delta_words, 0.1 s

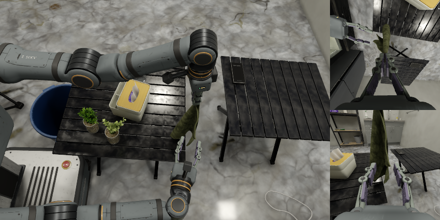R 156 790 308, 25 14 96, 97 0 -26, 48. L 151 628 396, 13 99 0, -14 2 99, 2. Camera 1470, 7 87 49, 100 -8 0

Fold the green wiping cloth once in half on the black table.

R right 10 away 26 cw 1 L right 0 tipaway 0 close 2
